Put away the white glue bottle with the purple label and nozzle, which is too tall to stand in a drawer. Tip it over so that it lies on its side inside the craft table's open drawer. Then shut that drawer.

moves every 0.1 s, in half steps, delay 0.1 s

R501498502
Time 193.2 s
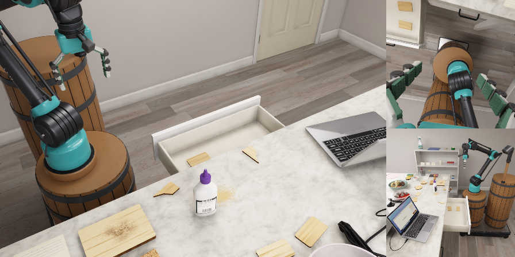C540 R421632456500600500414500450116

R508500498
R520504495
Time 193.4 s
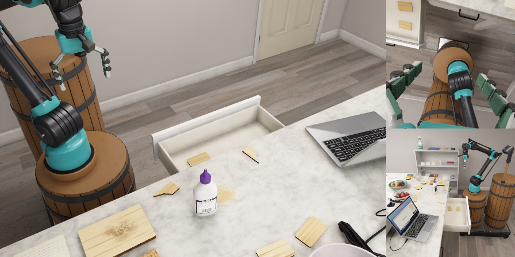C540 R422633456500600500414500450116

R543512487494502496500
R567520478486506494500
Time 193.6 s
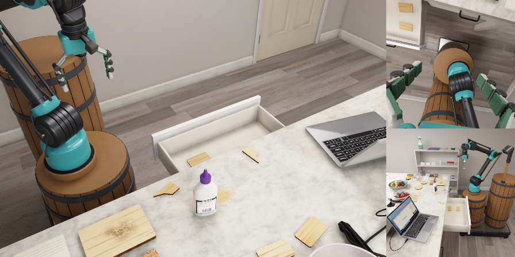C540 R424633455500600499413500450116

R584524471479508493500
R596526468475510490500
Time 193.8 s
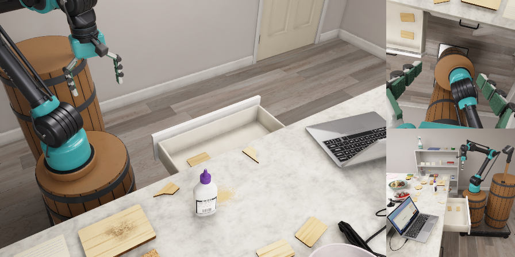C540 R435637451503599490412498453116

R599528466473510487500
R598530464473510487500
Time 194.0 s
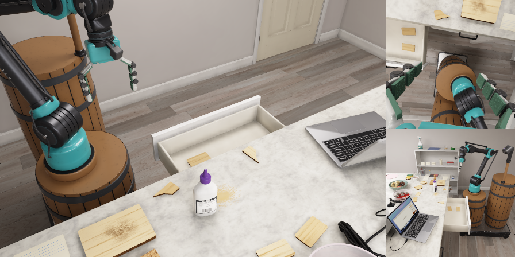C540 R446640447506598480410497457116

R598530464471510487500
R597530462471510487500
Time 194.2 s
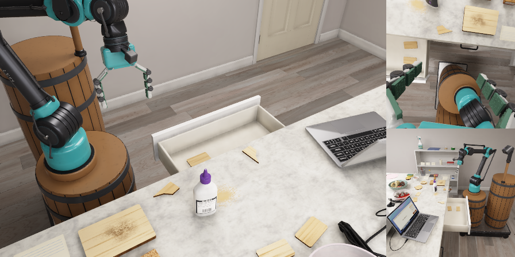C540 R457644443509595470408496461116

R595530462472510485500
R594532460472508485500
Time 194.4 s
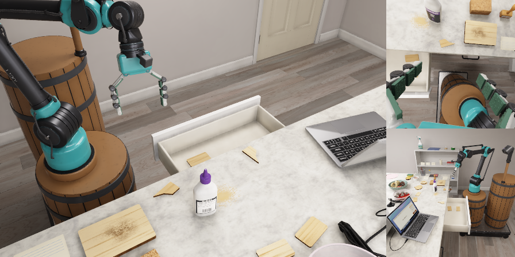C540 R467648439512591460406497465116

R594534460471508487500
R593536458471510487500
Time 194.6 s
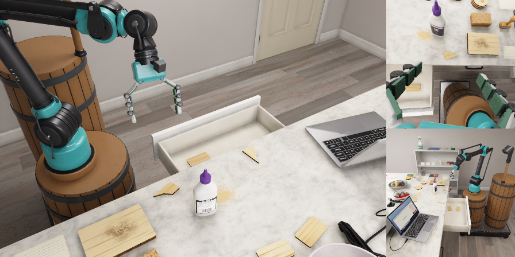C540 R478652434514585450405497469116

R589538453471510487500
R583542452471510487500
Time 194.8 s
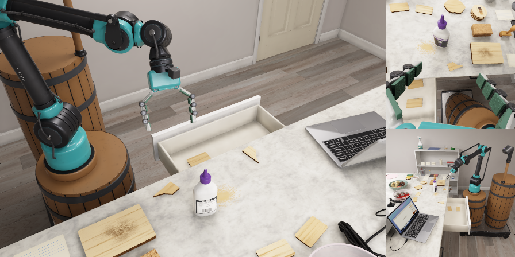C540 R485655430515581443404498472116

R575544449479508490500
R561546447488504495500
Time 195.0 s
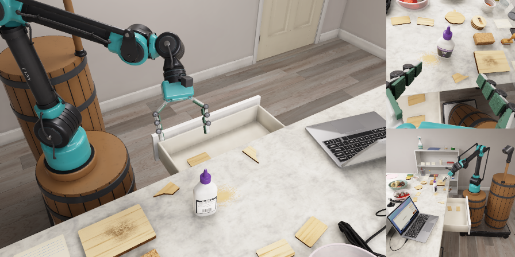C540 R495660425516574434403499476116

R542540454494502496500
R522530469
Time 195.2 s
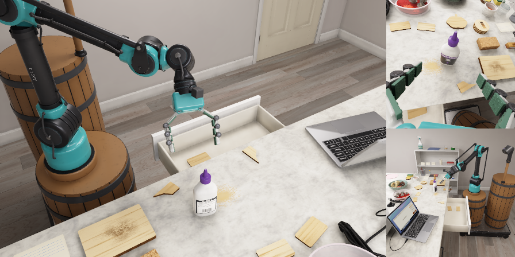C540 R501666419516571432403500477116

R506516481
hold
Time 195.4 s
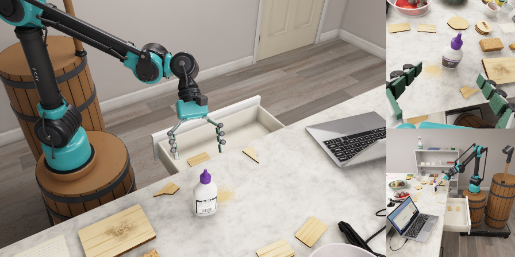C540 R503669416516571431403500477116

hold
hold
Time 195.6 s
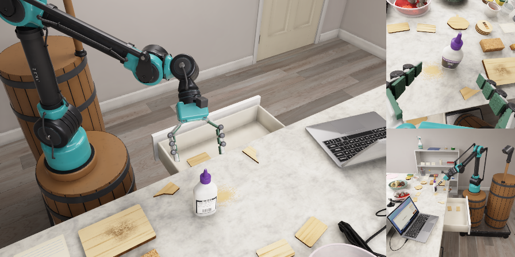C540 R503669416516571431403500477116

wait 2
R496494502
hold
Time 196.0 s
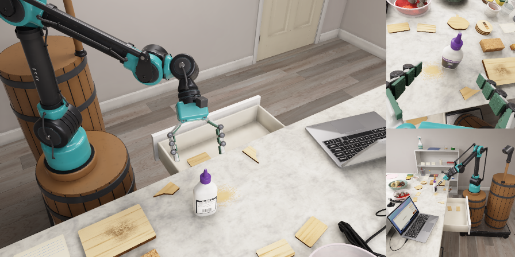C540 R503669416516571431403500477116

hold
R499500498
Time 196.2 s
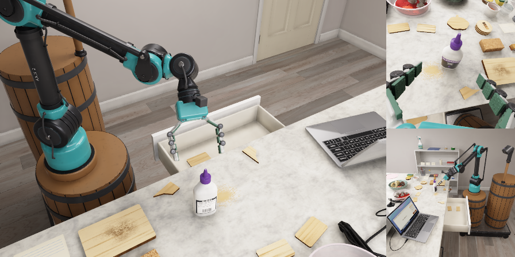C540 R503668416516571431403500477116

R501506493
R501514484
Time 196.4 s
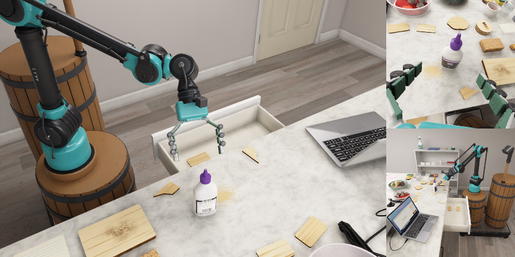C540 R503669415516571431403500477116

R504528469
R508542458500500500484
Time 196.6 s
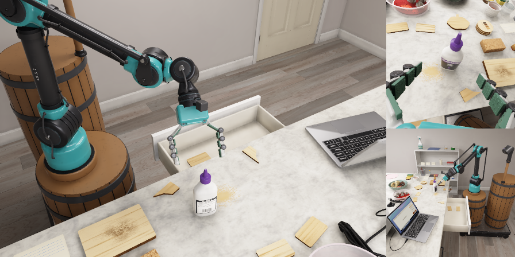C540 R503671413516571431403500477116

R507546456
R506542459500500500472
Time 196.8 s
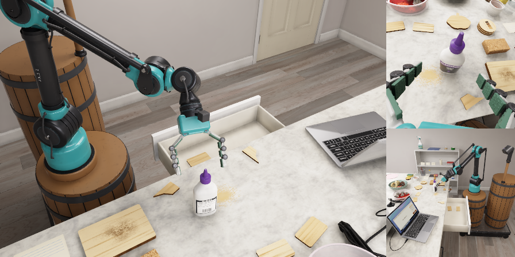C540 R504678407516571431403500477116

R507536465
R507528470
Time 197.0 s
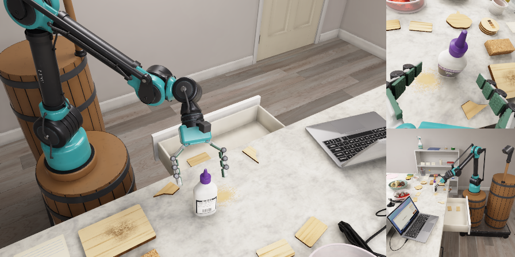C540 R505682403516571431403500477110

R504520478
R501514484
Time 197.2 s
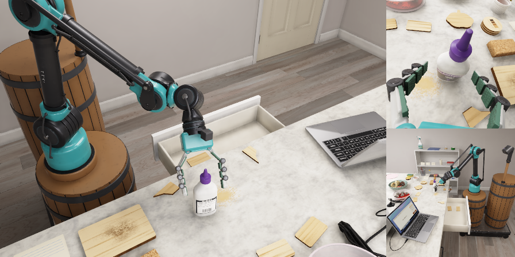C540 R506685400516571431403500477087

R500506491
R499500498
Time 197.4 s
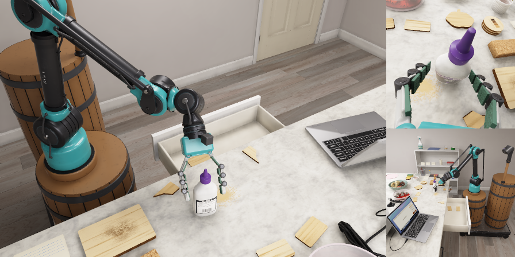C540 R506686399516571431403500477088

hold
R498498501500500500460
R498498501500500500460
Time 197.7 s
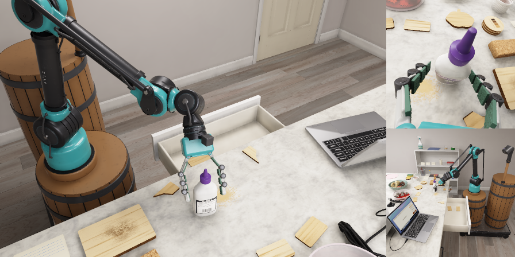C540 R506686399516571431403500477088

R498496501500500500460
R498496501500500500460
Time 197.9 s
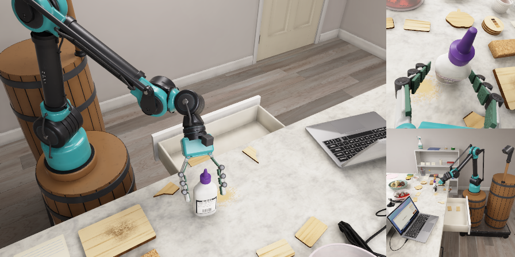C540 R506686399516571431403500477085

R498498501500500500460
R498498501500500500460
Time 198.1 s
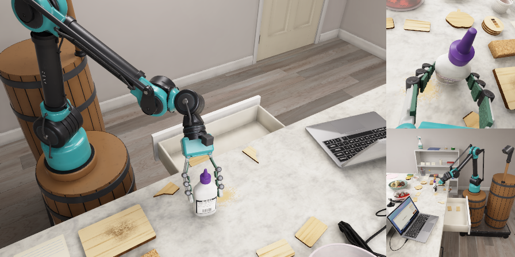C540 R506686399516571431403500477065

R498498501500500500490
R498498501500500500490
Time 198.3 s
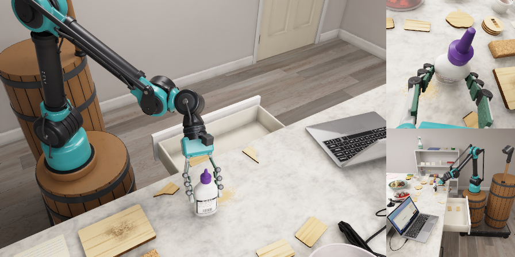C540 R506686399516571431403500477064

R498496501500500500490
R498490501
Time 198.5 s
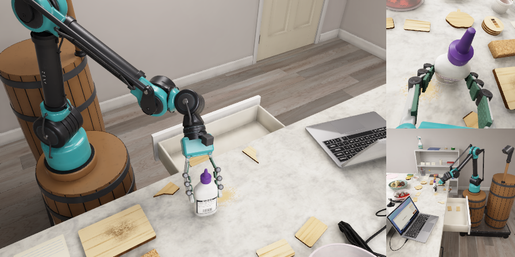C540 R506686399516571431403500477064

R498478501
R498458501
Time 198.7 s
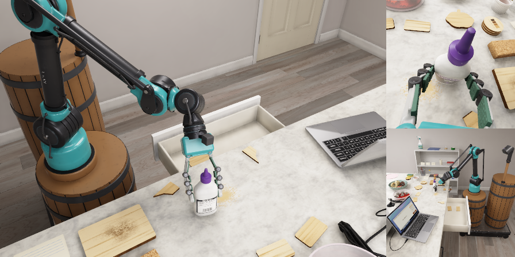C540 R506684399516571432403500477064

R499442503501502497500
R501438511504504496500
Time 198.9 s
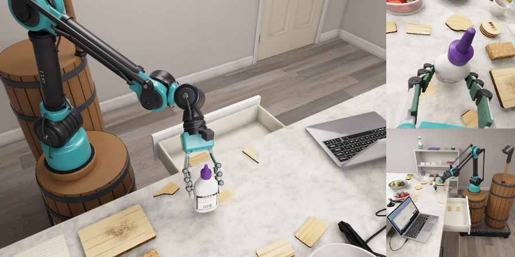C540 R506679399516572432403500478064

R504444518507506496500
R507460519505504497500
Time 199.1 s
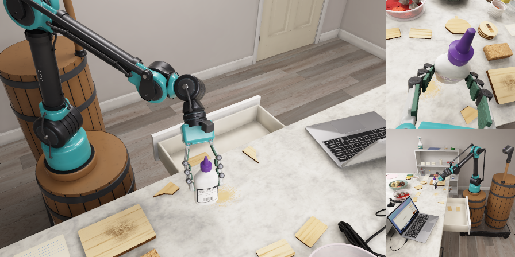C540 R507673401515573434402502480064

R505478515504502498500
R502490508
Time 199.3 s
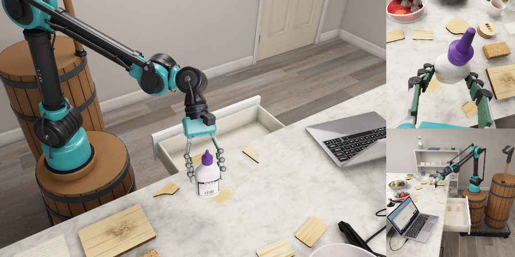C540 R508670402515574435402503481064

hold
R498496501
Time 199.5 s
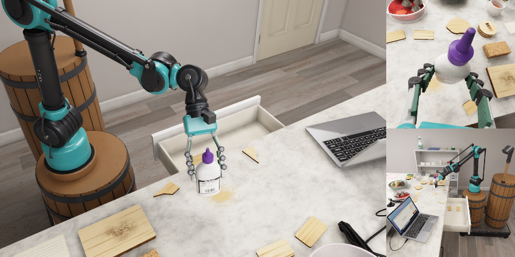C540 R508670403515574435402503481064

hold
R499496503
R504496513501502497500
R510496529
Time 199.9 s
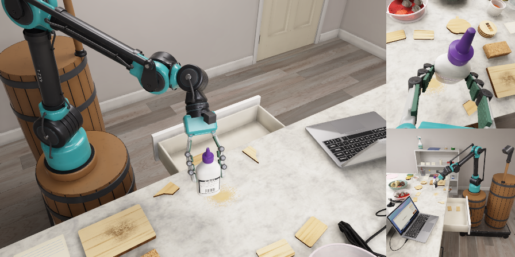C540 R508670404515575435402504481064

R521498555509506496500
R531500576517510494500
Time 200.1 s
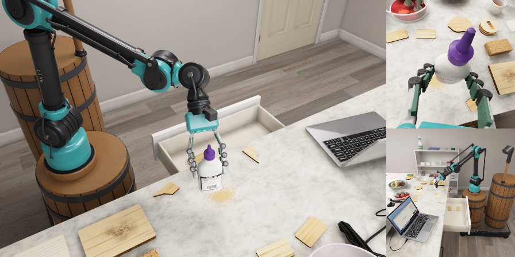C540 R511670409515576437402506483064

R537500587522514491500
R537500591528518488500
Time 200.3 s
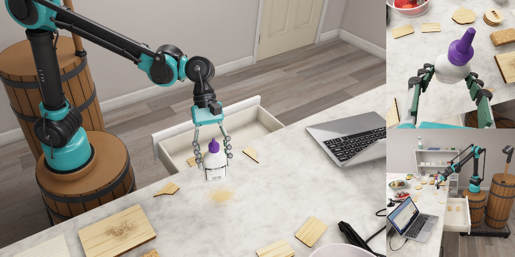C540 R515671419514580442401510490064

R538500593531518487500
R539500592531518487500
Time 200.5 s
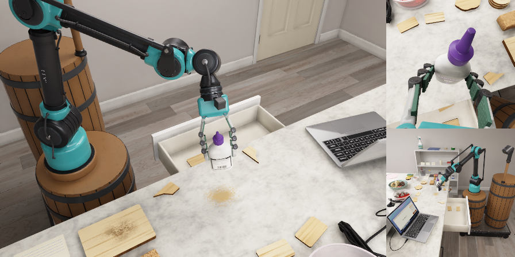C540 R519671429515586451401516498064

R539500592531518487500
R538500593531518487500
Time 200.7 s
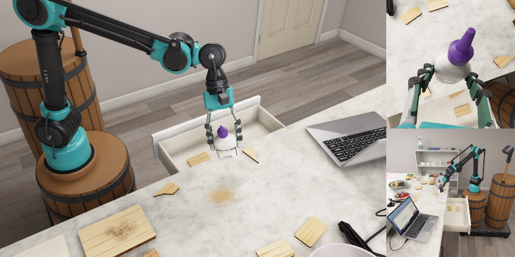C540 R524672439516590460402520507064

R538498593531520487500
R538498593531520487500
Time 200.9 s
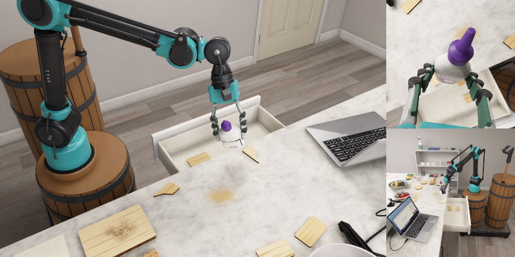C540 R528672449517593469404524517064

R538500593531518487500
R539498592531518487500
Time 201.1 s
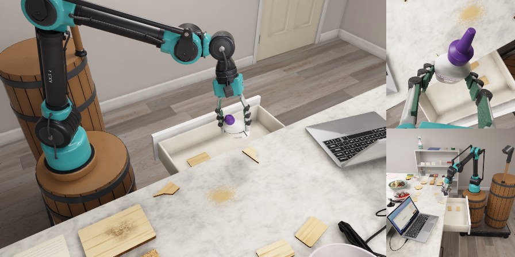C540 R532672457519595476406525525064

R539498592531518487500
R538498593531518487500
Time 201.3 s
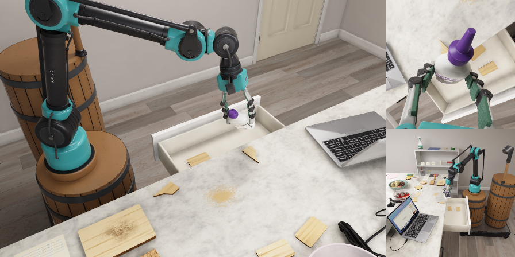C540 R538673470523596487411526536064

R538498593530518485500
R537500591530520485500
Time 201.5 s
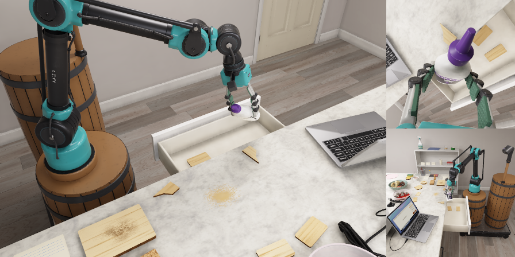C540 R541673477527596494414526543064

R537508591531520487500
R538518589531518487500
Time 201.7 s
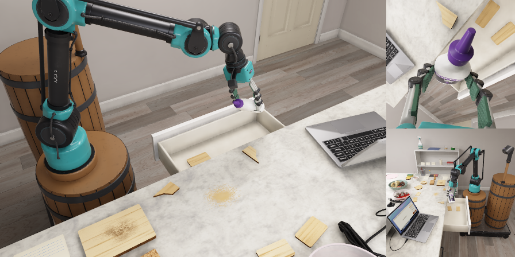C540 R547674490533594505420525555064

R534534581531518487500
R530550572531518487500
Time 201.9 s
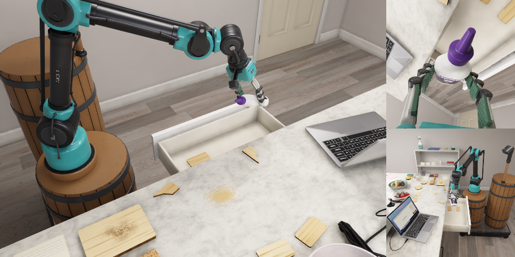C540 R551678499538592513426522563064

R525566559533520486500
R519576547531520487500
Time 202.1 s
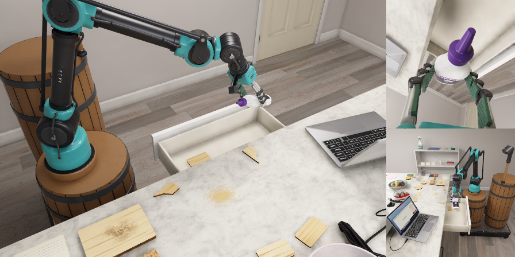C540 R554686506544588520432518571064

R512584532531518487500
R506588521530518487500
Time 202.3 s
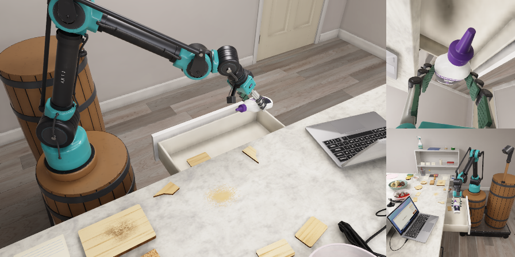C540 R556696510550582527438512577064

R503592510530520487500
R500594504528518488500
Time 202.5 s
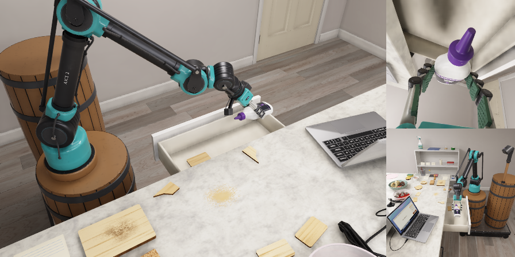C540 R557704511554578531442508581064

R498594501519512493500
R498590501507506496500
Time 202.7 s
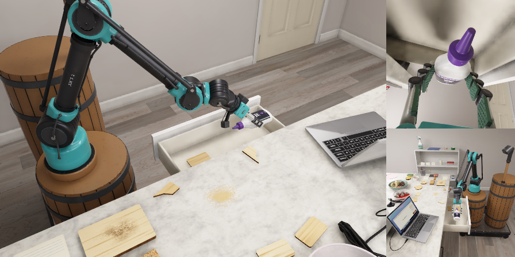C540 R557715512560572535448502585064

R497574499502502499500
R497556499
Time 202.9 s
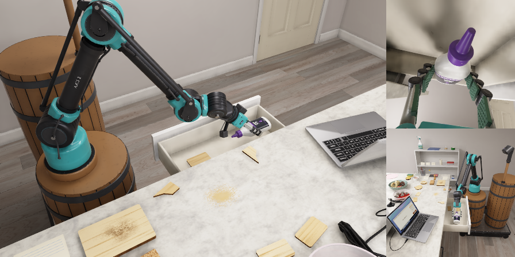C540 R557725512562570535450501586064

R497540499
R497528499
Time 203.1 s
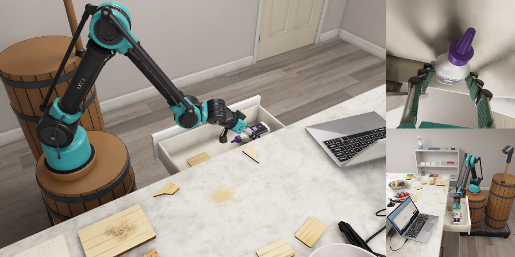C540 R557731512562570535450501586064

R497520499
R497514499
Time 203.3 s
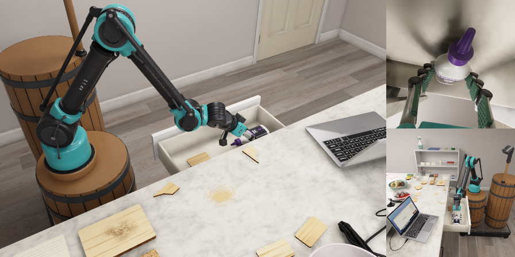C540 R557735512561571535450501586064

hold
R498498501
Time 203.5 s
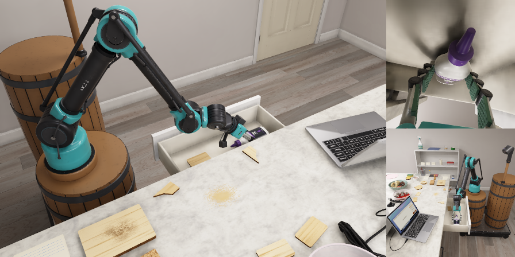C540 R557736512561571535450501586064

hold
hold
R497498499500500500531
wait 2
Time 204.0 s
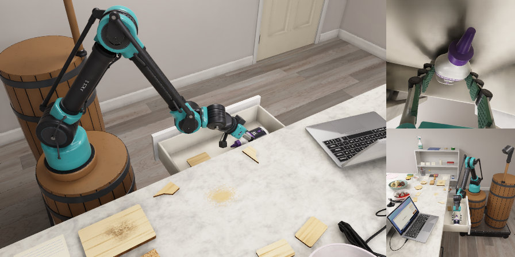C540 R557736512561571535450501586064

hold
R498496501
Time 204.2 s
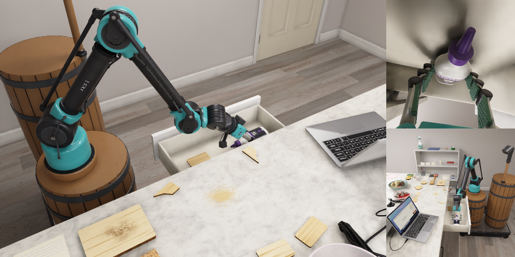C540 R557736512561571535450501586070

hold
hold
